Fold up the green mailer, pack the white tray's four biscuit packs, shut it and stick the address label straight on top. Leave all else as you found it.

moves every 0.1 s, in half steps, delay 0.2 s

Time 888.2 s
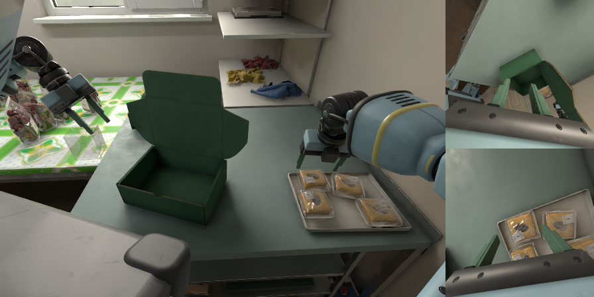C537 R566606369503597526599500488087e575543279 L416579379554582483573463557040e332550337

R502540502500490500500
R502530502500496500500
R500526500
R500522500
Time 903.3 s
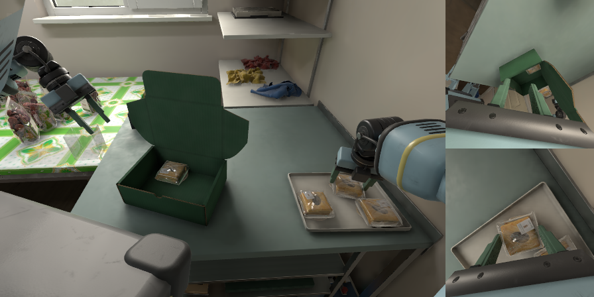C537 R591619364510597524593500463071e578550275 L416579379554582482573463557040e332550337

hold
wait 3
R500456500
R496412500
R479400494e497450486
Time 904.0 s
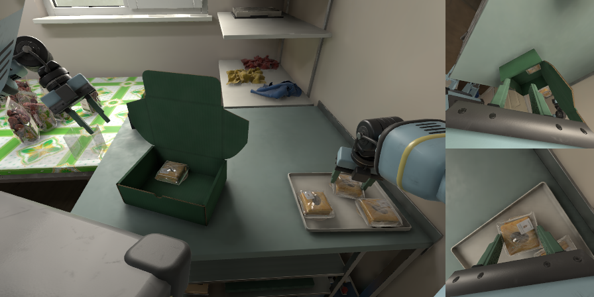C537 R591618364510597524593500463069e578549275 L416579379554582482573463557040e332550337

R460418484
R435444475498498500500
R416474467
R406490466500498502500
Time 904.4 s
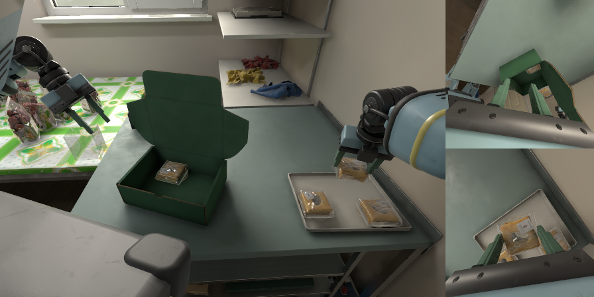C537 R585598362510596524593500464069e578540270 L416579379554582482573463557040e332550337

R404494464500496502500
R402494464
R402494464e495480494
R404492466500498500500e492478501
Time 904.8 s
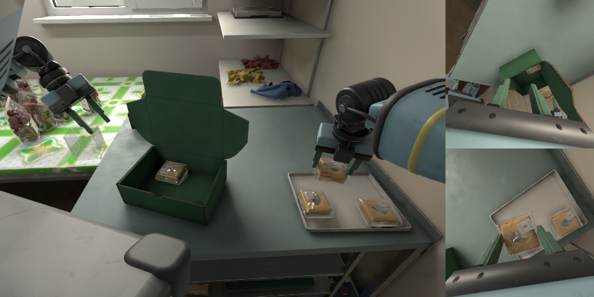C537 R564595354509597524594500466069e580537266 L416579379554582482573463557040e332550337

R404492466e491480507
R402494470498498502500e486480518
R401496480498496502500e477476531
R401498500e465476550
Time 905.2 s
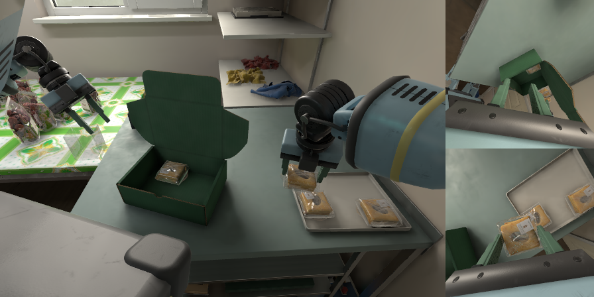C537 R543593346509596525594499467069e577532267 L416579379554582483573463557040e332550337

R401498518500498500500e454476563
R403502532e445480572
R406502540500498500500e439482573
R406502542e435488571
